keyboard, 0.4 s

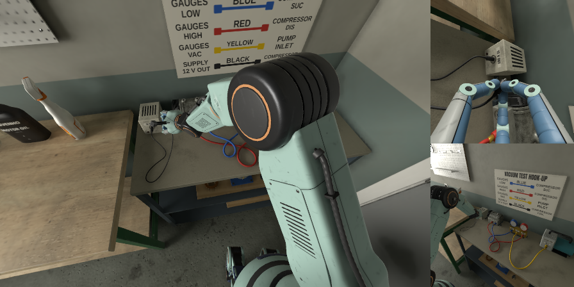R -218 535 497, -62 56 55, 36 -42 83, 6, tips 0 -13 146, 5 3 143, -12 9 147. Base. Camera 667, 0 82 58, 100 0 0

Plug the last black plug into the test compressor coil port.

> a20 w31 q5 x6
